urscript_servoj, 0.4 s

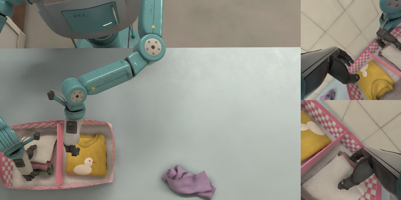R joints 81 45 -75 73 63 -67 39, 629 -327 838, -21 5 -98, 97 -14 -22, 86, tips 15 -4 124, 21 97 126, 4 98 125. L joints 90 -7 -74 70 36 -76 57, 608 -131 973, 16 -5 -99, -94 28 -17, 41, tips 15 -19 124, 21 -75 125, 4 -75 125. Torso joints 243. Base. Camera 769 104 2042, -23 5 -97, 20 98 0
servoj([1.4150, 0.7911, -1.3074, 1.2764, 1.0943, -1.1646, 0.6735]) # right
rq_move(26) # right
set_thumb([0.015, -0.004, 0.124]) # right
set_index([0.021, 0.097, 0.126]) # right
set_middle([0.004, 0.098, 0.125]) # right
servoj([1.5771, -0.1189, -1.2937, 1.2143, 0.6219, -1.3198, 1.0035]) # left
rq_move(146) # left
set_thumb([0.015, -0.019, 0.124]) # left
set_index([0.021, -0.075, 0.125]) # left
set_middle([0.004, -0.075, 0.125]) # left
set_torso([0.243])
set_base([0.000, 0.000, 0.0000])

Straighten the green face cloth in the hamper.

servoj([1.3962, 0.7841, -1.3093, 1.2623, 1.0852, -1.1425, 0.6727]) # right
rq_move(25) # right
set_thumb([0.015, -0.003, 0.124]) # right
set_index([0.021, 0.098, 0.125]) # right
servoj([1.5771, -0.1193, -1.2937, 1.2134, 0.6220, -1.3193, 1.0032]) # left
rq_move(145) # left
set_index([0.022, -0.075, 0.125]) # left
